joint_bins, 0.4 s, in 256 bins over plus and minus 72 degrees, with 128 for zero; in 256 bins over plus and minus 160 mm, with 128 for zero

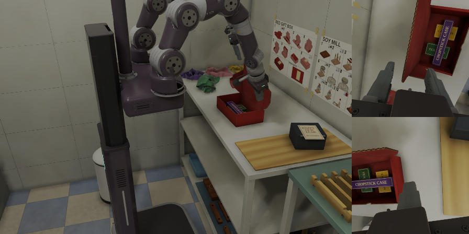R joints -6 23 44 87 64 11 -54, 511 -105 184, 34 20 -92, 1 -98 -21, 0. L joints 0 25 25 79 18 35 -106, 573 148 305, 29 -18 -94, -95 2 -30, 55. Torso joints 837. Base. Camera -233 -1188 768, 27 84 -47, 95 -32 -3

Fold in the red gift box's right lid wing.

128 133 133 119 138 127 132 1 128 128 128 128 128 128 128 149 128 128 128 128
